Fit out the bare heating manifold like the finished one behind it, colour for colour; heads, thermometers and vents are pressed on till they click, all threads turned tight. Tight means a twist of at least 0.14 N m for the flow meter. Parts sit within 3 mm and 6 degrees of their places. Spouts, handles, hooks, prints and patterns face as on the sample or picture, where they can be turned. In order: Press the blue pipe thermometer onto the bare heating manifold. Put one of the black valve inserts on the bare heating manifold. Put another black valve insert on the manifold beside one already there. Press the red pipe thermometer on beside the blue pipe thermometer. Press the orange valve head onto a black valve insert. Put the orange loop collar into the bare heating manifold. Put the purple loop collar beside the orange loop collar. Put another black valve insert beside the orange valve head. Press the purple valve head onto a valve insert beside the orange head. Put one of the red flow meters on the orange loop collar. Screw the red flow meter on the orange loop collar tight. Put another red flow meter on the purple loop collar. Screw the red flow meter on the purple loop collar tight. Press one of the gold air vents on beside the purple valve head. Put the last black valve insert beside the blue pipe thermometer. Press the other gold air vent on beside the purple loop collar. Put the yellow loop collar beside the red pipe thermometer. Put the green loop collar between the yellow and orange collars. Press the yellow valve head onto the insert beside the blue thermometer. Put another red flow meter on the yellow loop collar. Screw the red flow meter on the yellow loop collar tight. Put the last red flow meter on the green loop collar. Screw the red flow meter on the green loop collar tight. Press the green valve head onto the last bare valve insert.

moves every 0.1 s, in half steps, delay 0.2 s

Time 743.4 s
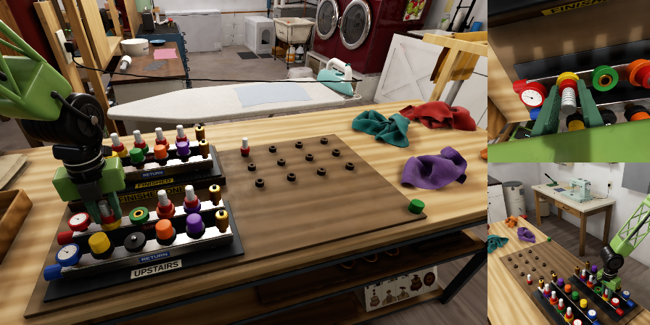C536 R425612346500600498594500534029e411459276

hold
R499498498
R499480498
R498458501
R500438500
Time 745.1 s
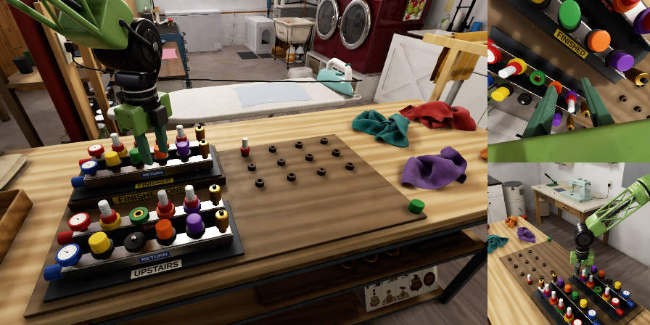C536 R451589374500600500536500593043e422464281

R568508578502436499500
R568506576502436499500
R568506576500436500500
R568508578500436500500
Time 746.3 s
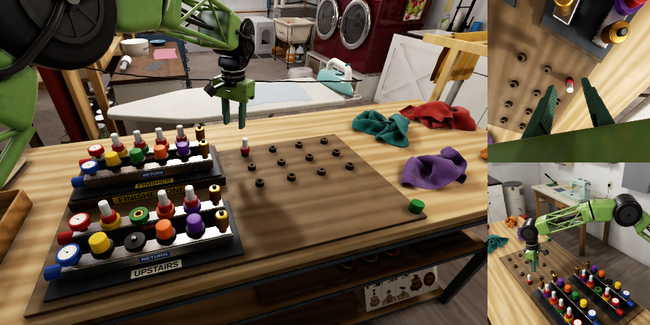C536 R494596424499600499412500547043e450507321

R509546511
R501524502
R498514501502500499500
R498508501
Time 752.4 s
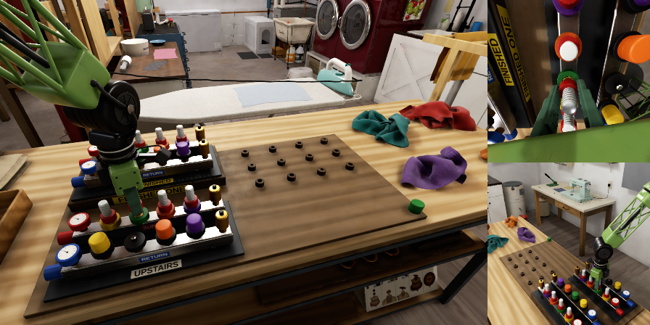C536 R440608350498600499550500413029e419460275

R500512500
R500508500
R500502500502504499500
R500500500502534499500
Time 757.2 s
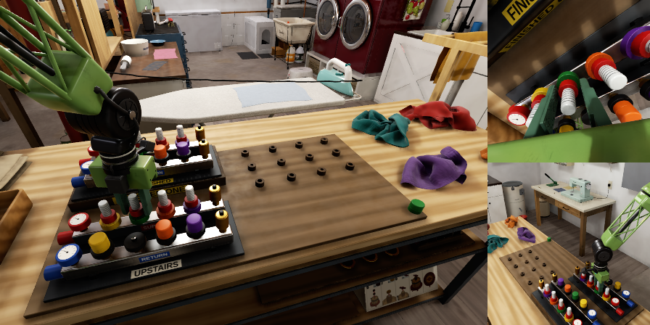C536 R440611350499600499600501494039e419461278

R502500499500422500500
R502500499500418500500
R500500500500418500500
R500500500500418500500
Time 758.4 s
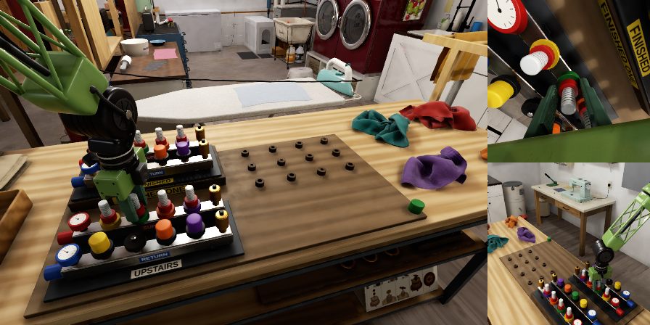C536 R440611350502600500502500600039e418461277

R501500502500418500500
R498500501500420500500
R499500498500422500500
R500500500500422500500
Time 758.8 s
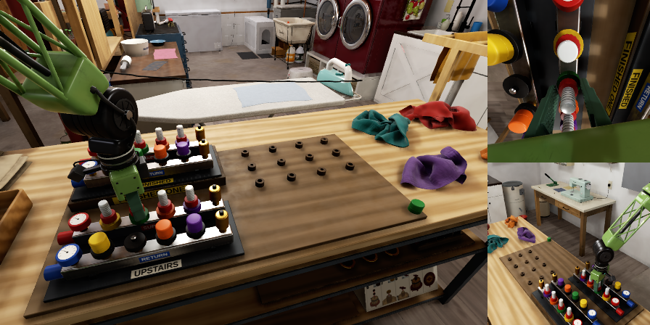C536 R440611350501600501443500582039e419461277

R500500500500420500500
R500500500500420500500
R500502500500420500500
R500500500500422500500
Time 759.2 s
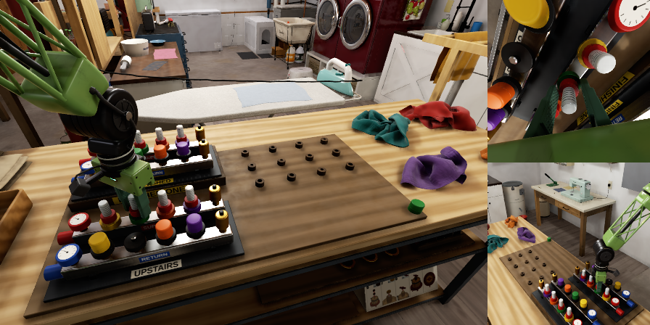C536 R440611350501600502407500537039e419460277

R500500500500422500500
R500500500500420500500
R500500500500420500500
R498500501500420500500
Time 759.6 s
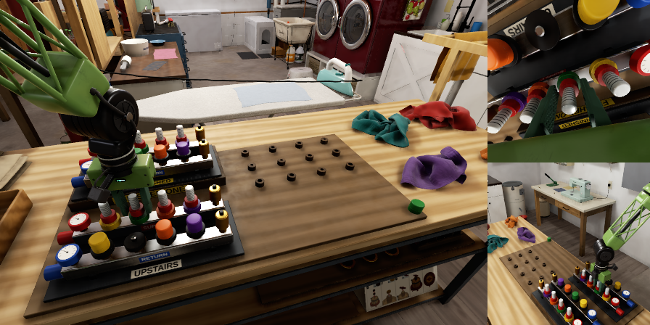C536 R440611350500600502404501471039e419460277

R500500500500422500500
R500500500500420500500
R500500500500418500500
R500500500500418500500
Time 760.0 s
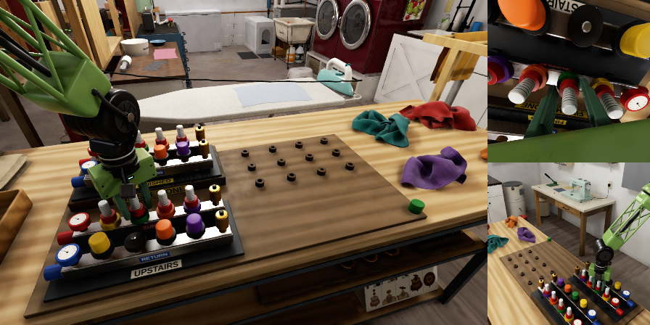C536 R440611350499600502431501427039e419460277

R500500500500418500500
R500500500500418500500
R500500500500422500500
R499498498500450500500
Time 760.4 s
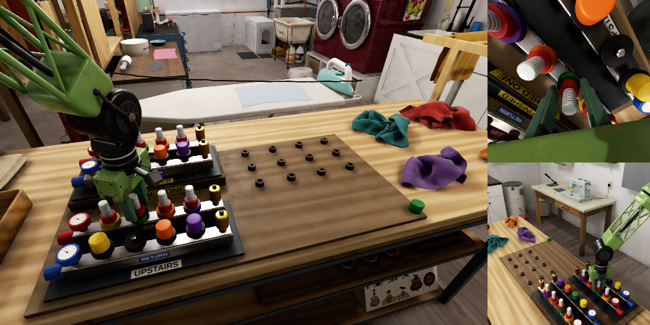C536 R440611350499600501486501401039e420461277

R500500500500482500500
R500500500
R500500500500500500480
hold
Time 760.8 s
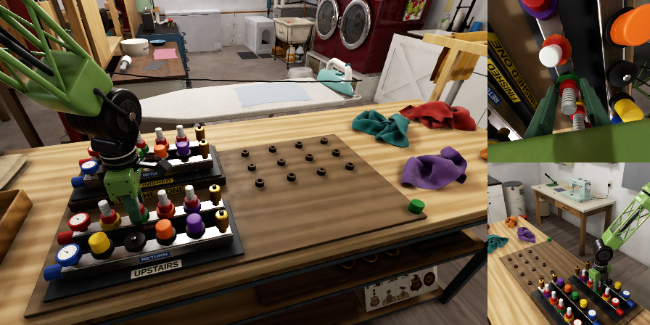C536 R440611350499600500524501403039e420461277

hold
hold
hold
hold
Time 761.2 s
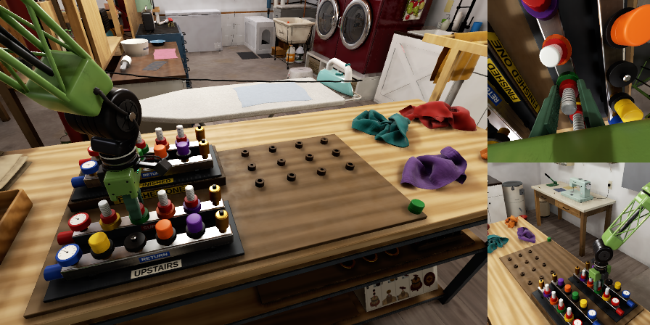C536 R440611350499600500524500403030e420461277

R500500500500504500500
R500500500500530500500
R500500500500562500500
R500500500500580500500
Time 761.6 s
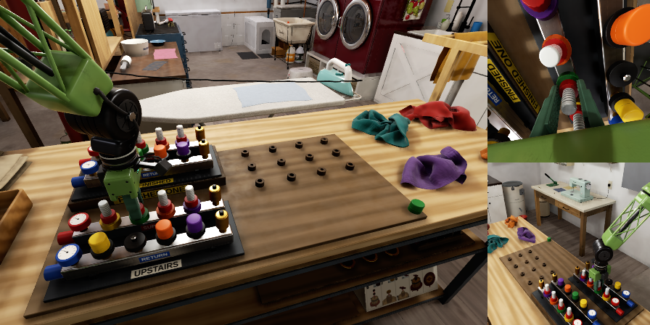C536 R440611350499600500523500403029e420461277

R501500502500582500500
R501500502500582500500
R501500502500582500500
R501500502500580500500
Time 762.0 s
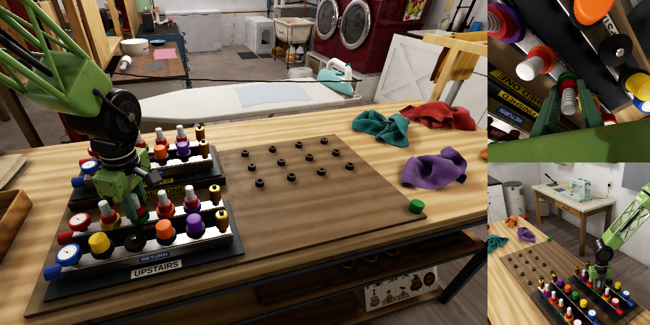C536 R440611350499600501471500404029e419461277

R501500502500580500500
R501500502500580500500
R501500502500580500500
R501500502500578500500
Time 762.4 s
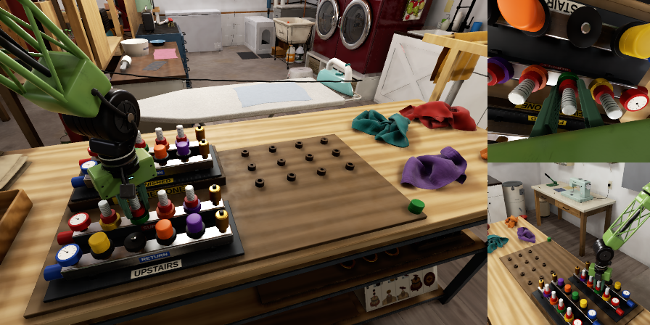C536 R440611350499600502421500438029e419460277

R501500502500578500500
R501500502500580500500
R501500502500580500500
R501500502500580500500
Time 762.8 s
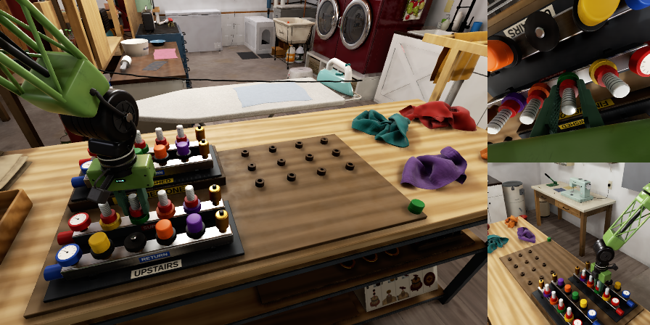C536 R440611350500600502400500493029e419460277

R503500501500580500500
R503500501500578500500
R503500501500578500500
R503500501500580500500
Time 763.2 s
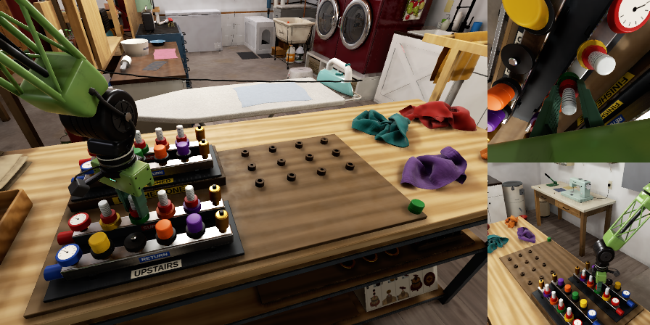C536 R440611350501600501414500551029e419460277

R503500501500580500500
R503500501500582500500
R503500501500582500500
R503500501500582500500
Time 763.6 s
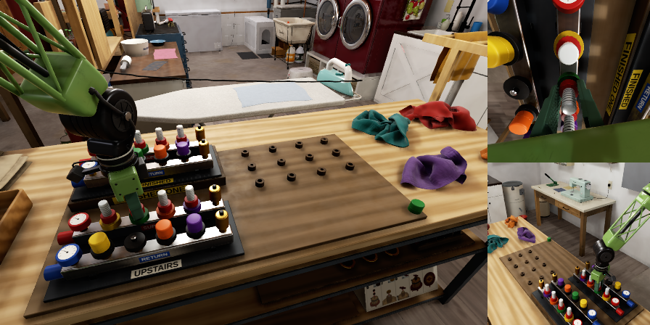C536 R440611350501600501464500593029e419461277

R503500501500582500500
R503500501500582500500
R502500499500582500500
R502500499500582500500
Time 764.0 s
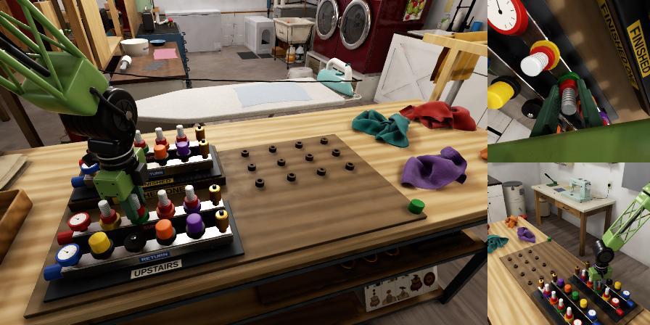C536 R440611350501600500517500599029e419461277

R502500499500582500500
R502500499500584500500
R502500499500584500500
R502500499500582500500
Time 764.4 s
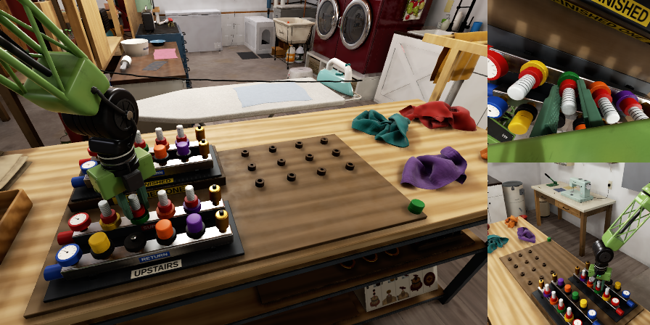C536 R440611350501600499571500571029e419461278

R502500499500582500500
R502500499500576500510
R502500499500548500500
hold
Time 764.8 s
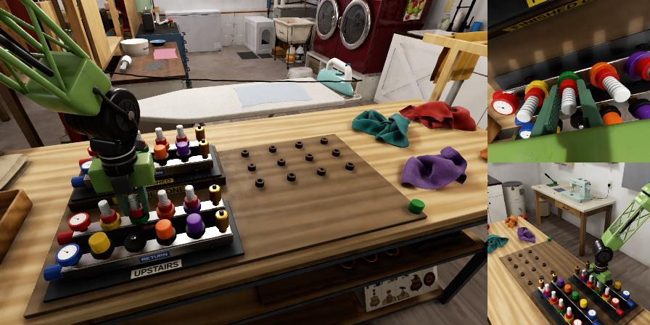C536 R440611350500600499599500516029e419461278

hold
R500500500500494500500
R500500500500466500500
R500500500500436500500
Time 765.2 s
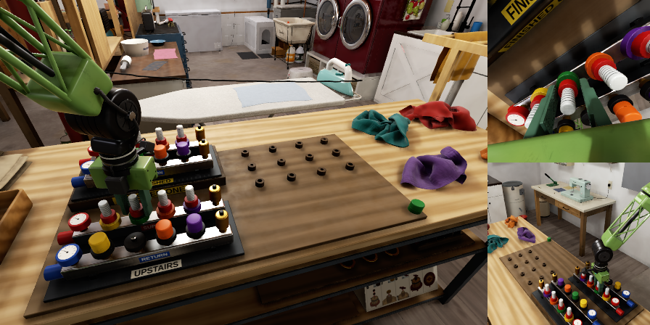C536 R440611350500600499600500495039e419461278

R500500500500420500500
R500500500500418500500
R500500500500418500500
R500500500500418500500
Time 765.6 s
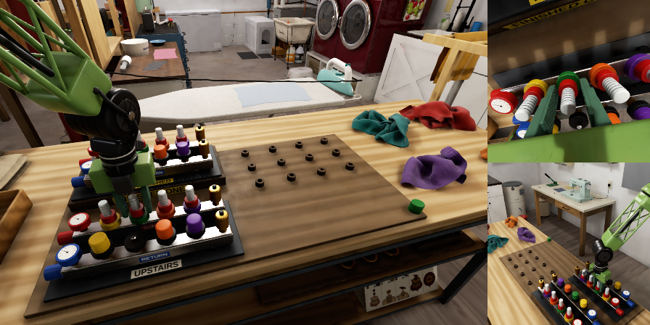C536 R440611350500600499594500534039e419461278

R500500500500418500500
R500500500500418500500
R500500500500418500500
R500500500500418500500
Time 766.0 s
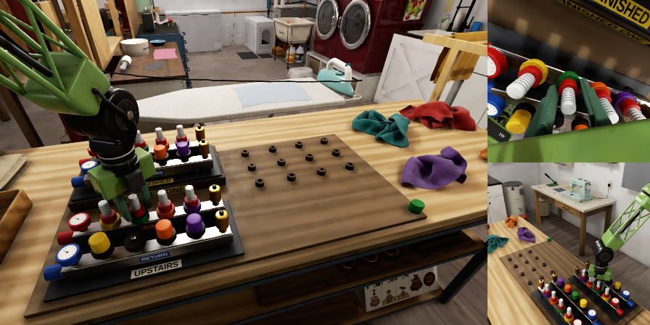C536 R440611350501600499557500582039e419461278

R501500502500418500500
R501500502500418500500
R500500500500418500500
R500500500500418500500
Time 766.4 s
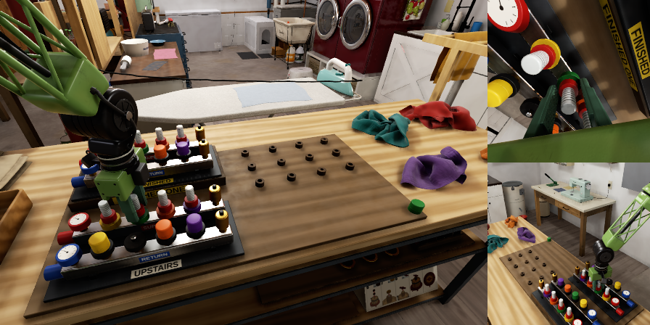C536 R440611350502600500499500600039e419461277

R500500500500418500500
R500500500500420500500
R500500500500422500500
R500500500500422500500
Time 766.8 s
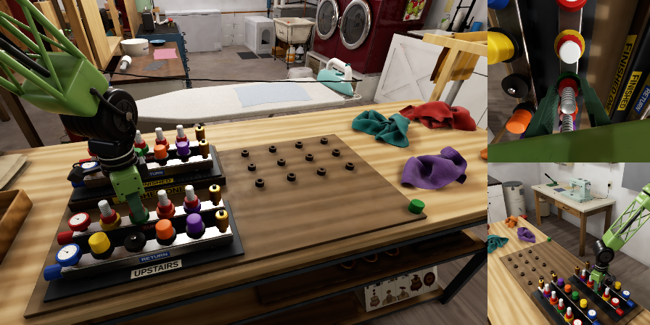C536 R440611350501600501441500581039e419461277

R500500500498420501500
R500500500500420500500
R500500500500420500500
R500500500500422500500
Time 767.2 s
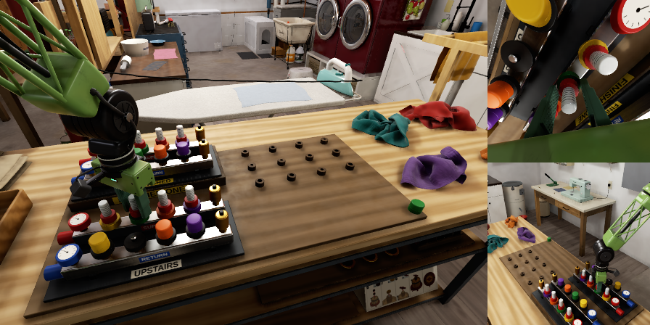C536 R440611350501600501406500534039e419461277

R500500500500422500500
R500500500500420500500
R497500499500420500500
R498500501500420500500
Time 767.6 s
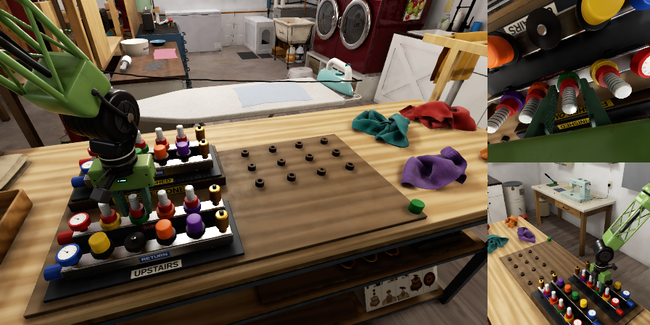C536 R440611350500600502403500475039e419461277

R500500500500422500500
R500500500500420500500
R500500500500418500500
R500500500500418500500
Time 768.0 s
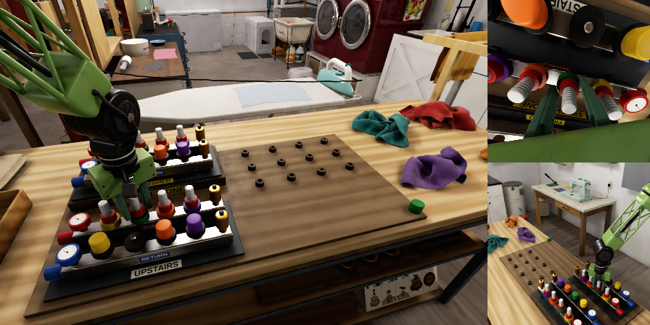C536 R440611350499600501434500425039e419461277

R500500500500418500500
R500500500500418500500
R500500500500426500500
R500500500500456500500
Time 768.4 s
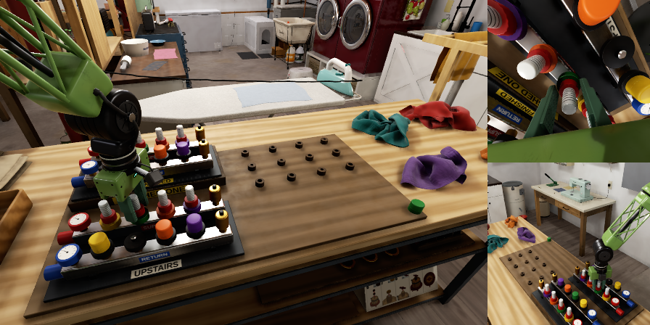C536 R440611350499600500489500401039e419461277

hold
R500500500500498500500
hold
hold
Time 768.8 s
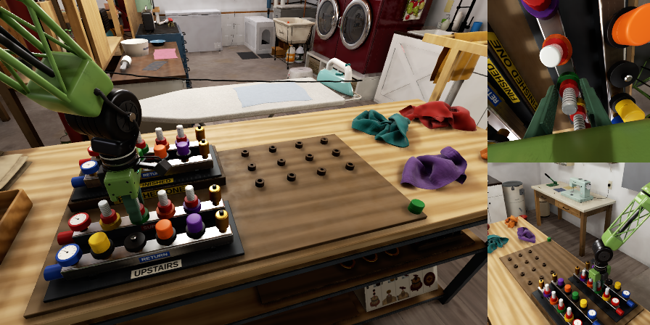C536 R440611350499600500524500403039e419461278

R500500500500500500480
hold
hold
hold
R500498500
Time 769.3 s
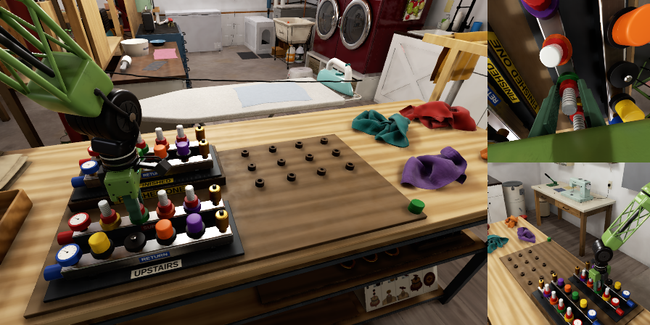C536 R440612350499600500524500403030e420461278

hold
R500498500500508500500
R500498500500538500500
R501498502500568500500
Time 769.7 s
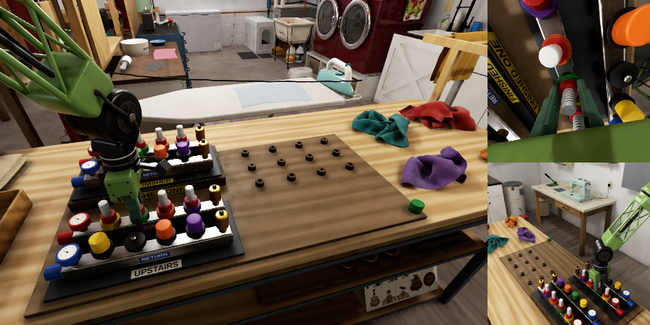C536 R440612350499600500524500403029e420461278

R501498502500580500500
R501498502500582500500
R501498502500584500500
R501498502500582500500
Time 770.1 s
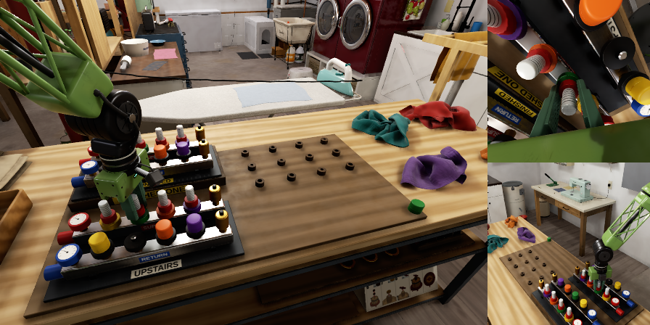C536 R440612350499600500475500403029e420461277

R501498502500580500500
R501498502500580500500
R501498502500580500500
R501498502500580500500
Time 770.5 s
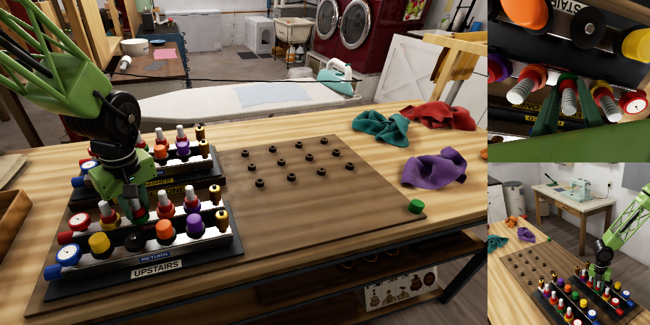C536 R440612350499600501424500435029e419461277

R501498502500580500500
R501498502500580500500
R501498502500580500500
R501498502500578500500
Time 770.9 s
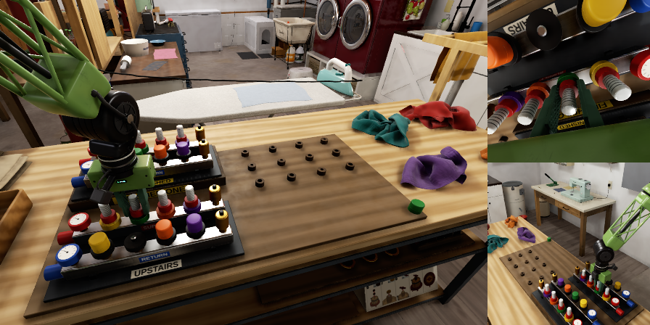C536 R440612350500600502401500489029e419461277

R503498501499578498500
R503498501499580498500
R503498501500580500500
R503498501500580500500
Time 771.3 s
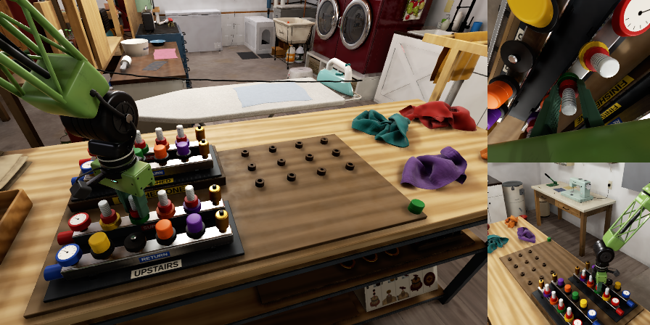C536 R440612350501600501411500546029e419461277

R503498501499580498500
R503498501499580498500
R503498501500582500500
R503498501500584500500
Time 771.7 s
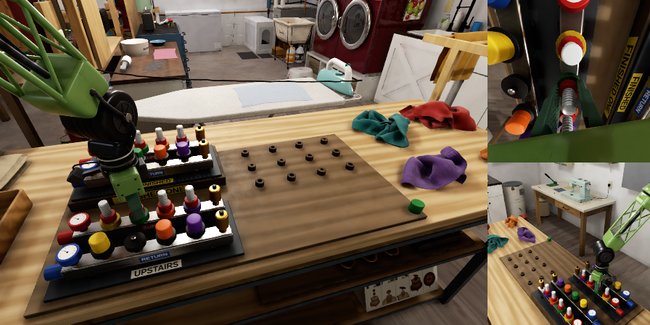C536 R440612350501600501453500588029e419461277

R503498501499582498500
R503498501500582500500
R502498499498582501500
R502498499498582501500
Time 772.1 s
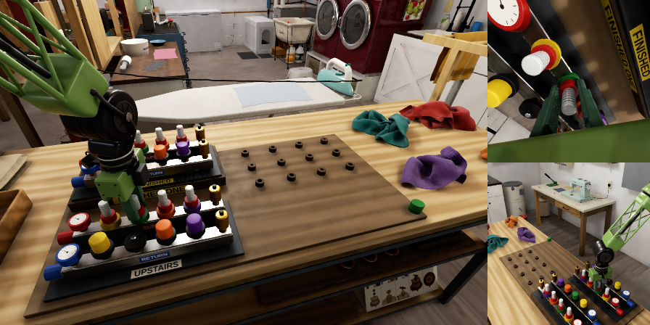C536 R440612350501600500512500599029e419461278

R502498499498584501500
R502498499498584501500
R502498499498582501500
R502498499498582501500
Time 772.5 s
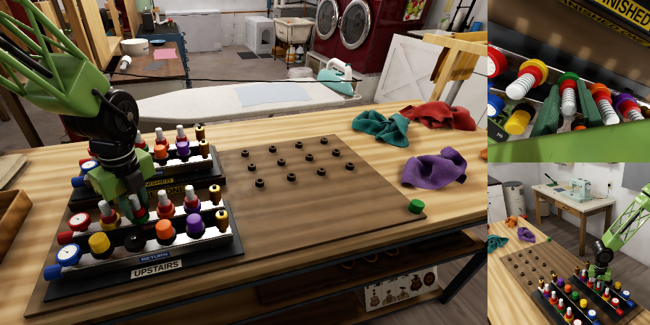C536 R440612350501600499568500574029e419461278

R502498499498582501500
R502498499498582501500
R502498499498574501510
R500498500498542501500
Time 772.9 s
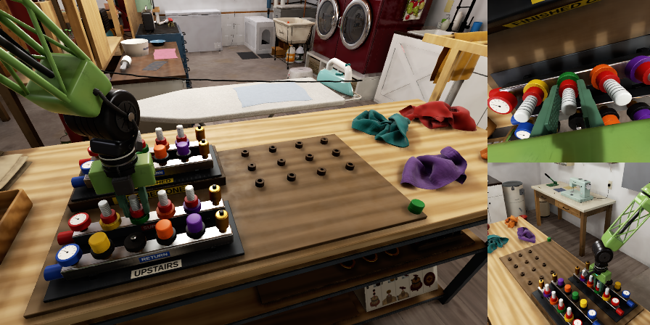C536 R440612350500600499599500514029e419461278

R500498500500514500500
R500500500500502500500
R500500500500490500500
R500500500500458500500
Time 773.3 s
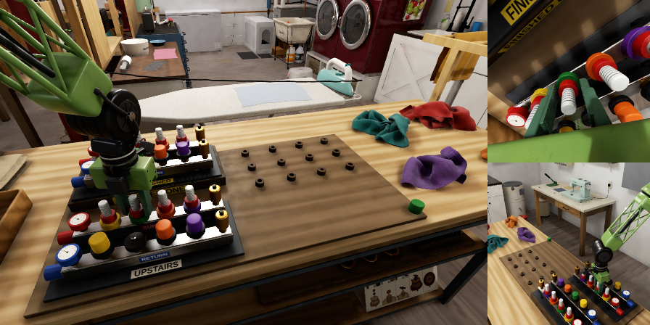C536 R440612350500600499600500494039e419461278

R499500498500430500500
R502500499498420501500
R502500499498418501500
R500500500500418500500
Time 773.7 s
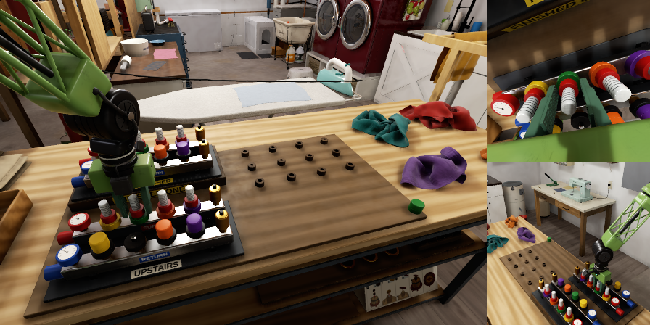C536 R440612350500600499595500530039e419461278

R500498500500418500500
R501500502500418500500
R501500502501418502500
R500500500501418502500
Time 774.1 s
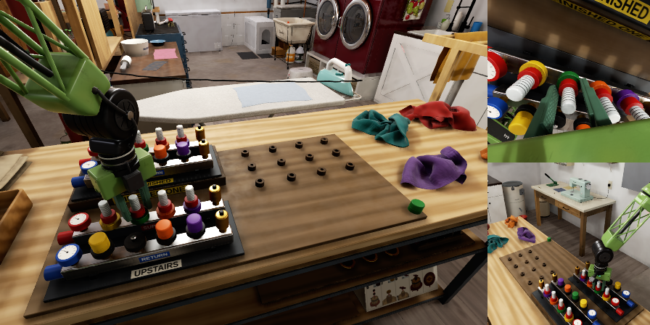C536 R440612350501600499554500584039e419461278

R500500500500418500500
R500500500500418500500
R500500500500418500500
R500500500500418500500
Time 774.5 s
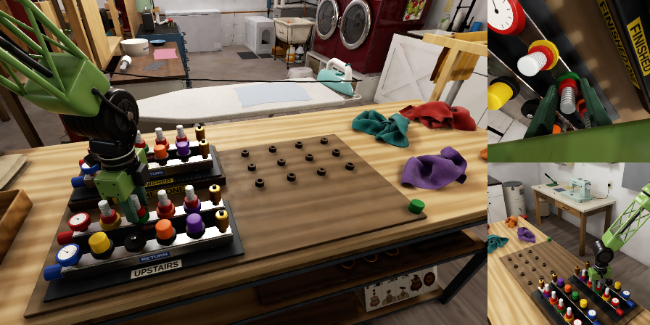C536 R440612350501600500503500600039e419461278

R500500500500418500500
R500500500500420500500
R500500500500420500500
R500500500500420500500
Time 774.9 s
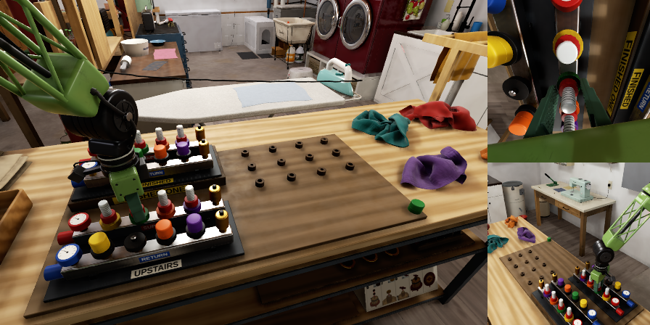C536 R440612350501600501445500583039e419461277

R500500500500420500500
R500500500500422500500
R500500500500422500500
R500500500500420500500
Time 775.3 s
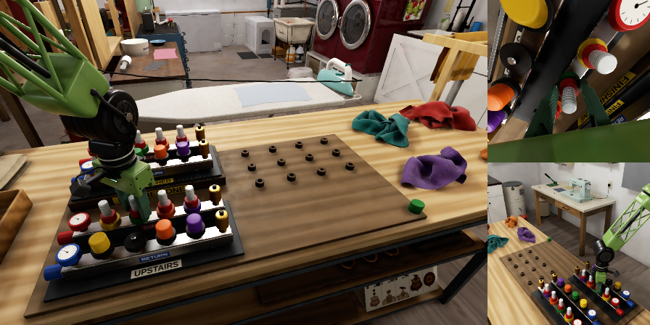C536 R440612350501600501407500538039e419461277

R498500501500420500500
R498500501498422501500
R500500500498422501500
R500500500500420500500
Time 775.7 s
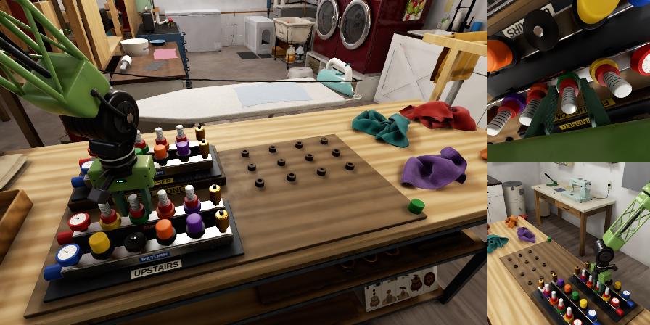C536 R440612350500600501404500473039e419461277

R500500500502420499500
R500500500500420500500
R500500500500420500500
R500500500500420500500
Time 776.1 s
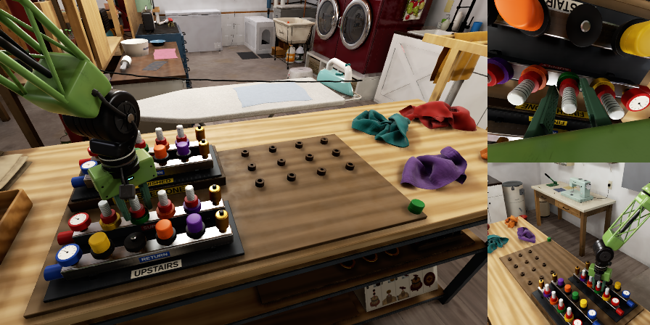C536 R440612350500600501430501428039e419461277

R499500498500418500500
R500500500500418500500
R500500500500418500500
R500500500500430500500
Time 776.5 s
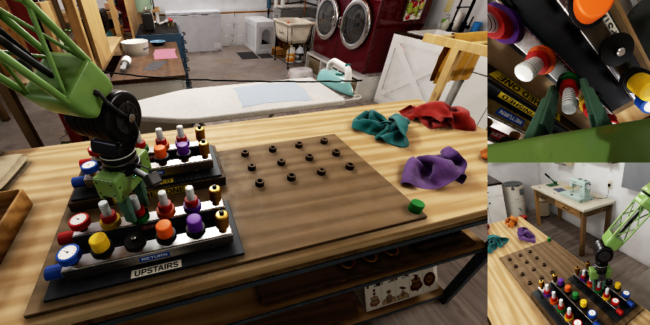C536 R440612350499600501484500401039e419461277

R500500500500462500500
hold
hold
R500500500500500500483
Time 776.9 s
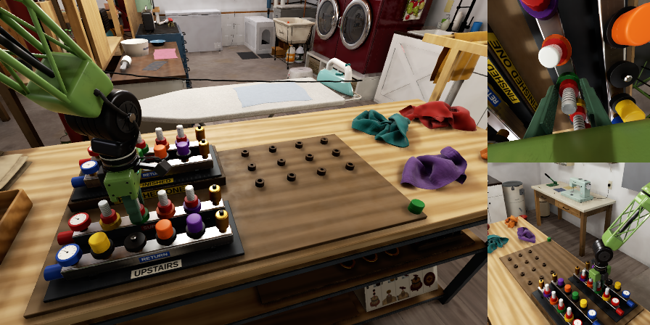C536 R440612350499600500524500403039e420461278

hold
hold
hold
hold
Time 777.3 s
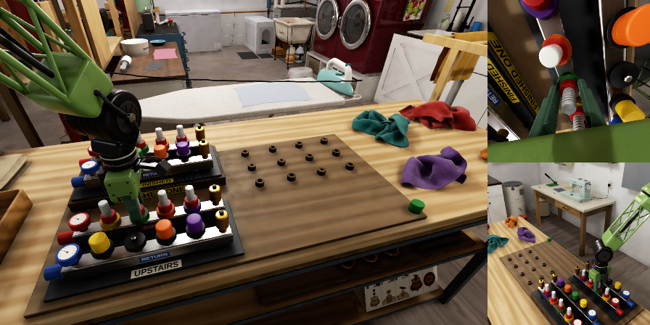C536 R440612350499600500524500403030e420461278

hold
R500500500500514500500
R500500500500544500490
R500500500500570500500
